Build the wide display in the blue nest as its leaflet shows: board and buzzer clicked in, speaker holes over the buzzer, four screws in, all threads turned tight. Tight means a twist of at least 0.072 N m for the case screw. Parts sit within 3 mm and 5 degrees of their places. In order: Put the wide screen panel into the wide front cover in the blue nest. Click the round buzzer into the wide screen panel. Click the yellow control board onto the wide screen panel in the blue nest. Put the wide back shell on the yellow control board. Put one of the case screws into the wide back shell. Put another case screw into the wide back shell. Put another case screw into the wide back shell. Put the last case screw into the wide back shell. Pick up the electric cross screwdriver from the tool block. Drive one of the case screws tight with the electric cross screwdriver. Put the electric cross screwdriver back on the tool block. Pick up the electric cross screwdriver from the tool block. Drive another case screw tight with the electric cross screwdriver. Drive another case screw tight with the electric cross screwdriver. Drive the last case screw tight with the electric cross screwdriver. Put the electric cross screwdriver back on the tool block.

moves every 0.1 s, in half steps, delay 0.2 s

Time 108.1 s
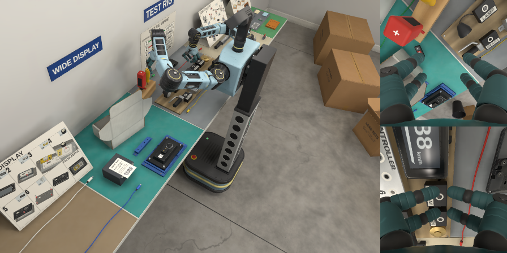C548 R533799680500600501413499550009t519487609i519512609m481513609r481488609e599746720 L476755592501600500592499538057t519537631i519463631m481463631r481537631e501716520

L412514523501406504500
L440518516501428504500
L463516509501450504500
L482512504501470503500
hold
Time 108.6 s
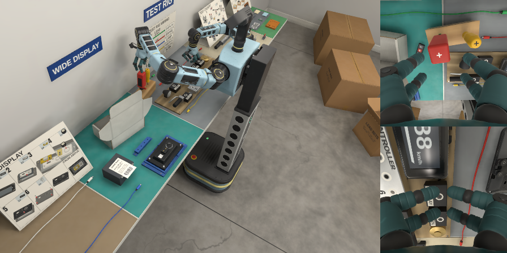C548 R533799680500600500413499550009t519487609i519512609m481513609r481488609e599746720 L457758597501600500547500588057t519537631i519463631m481463631r481537631e496714531

hold
hold
hold
L503504497499498502500
L502510494
L500522494500496500500
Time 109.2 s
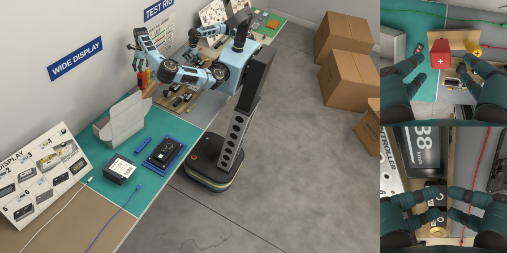C548 R533799680500600500413499550009t519487609i519512609m481513609r481488609e599746720 L455759597500600500539500592057t519537631i519463631m481463631r481537631e496714533

L500534494500494500500
L500548494
L502560494500496500500
L501566496
L503566497e496516499
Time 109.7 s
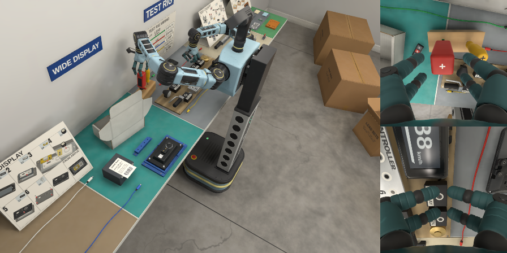C548 R533799680500600500413499550009t519487609i519512609m481513609r481488609e599746720 L455765596500600500536500593057t519537631i519463631m481463631r481537631e496716532

L503560499
L503554499
L503540499
L503528499
L503516499
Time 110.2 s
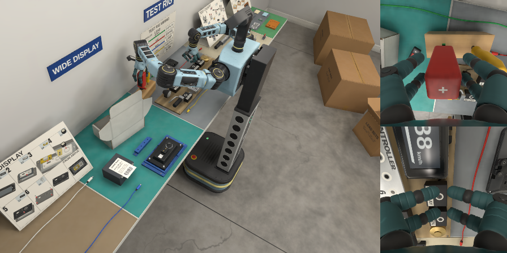C548 R533799680500600500413499550009t519487609i519512609m481513609r481488609e599746720 L455778596500600500536500593057t519537631i519463631m481463631r481537631e495720531

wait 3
L502498501
hold
Lt500495500i500505500m500505500r500495500
hold
Lt500495500i500505500m500505500r500495500
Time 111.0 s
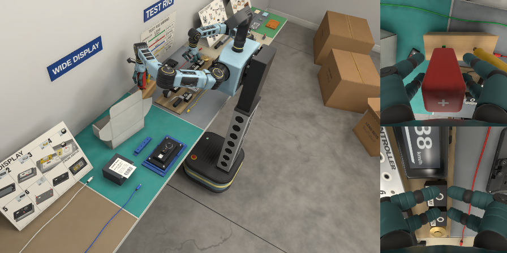C548 R533799680500600500413499550009t519487609i519512609m481513609r481488609e599746720 L455781596500600500536500593057t519537631i519463631m481463631r481537631e495721530

Lt500495500i500505500m500505500r500495500
Lt500495500i500505500m500505500r500495500
Lt500495500i500505500m500505500r500495500
Lt500495500i500505500m500505500r500495500
Lt499500500i500505500m500505500r500495500
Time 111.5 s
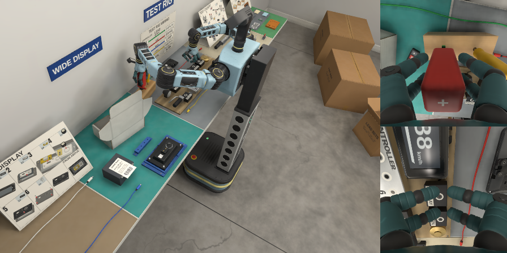C548 R533799680500600500413499550009t519487609i519512609m481513609r481488609e599746720 L454781596500600500536500593042t519529631i519470631m481470631r481530631e495721530

Lt500495499i500508499m500508499r500493499
Lt500484495i500524492m500524492r500477492
Lt500473489i500537482m500537482r500462482
Lt500472487i500541478m500541478r500459478
Lt499473489
Lt499477491i500536483m500537482r500462482
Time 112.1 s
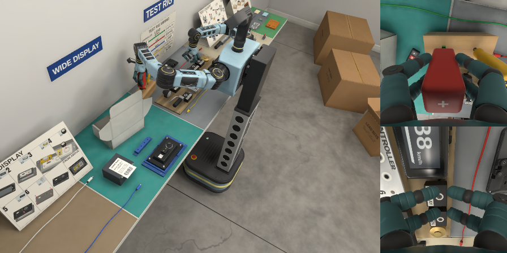C548 R533799680500600500413499550009t519487609i519512609m481513609r481488609e599746720 L454781596500600500536500593033t519524630i519475631m481474631r481526631e495721530

Lt499483495i500528489m500530488r500470488
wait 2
Lr500470488
hold
L503496499
L503488499
L503478499
L503460499
L503442499
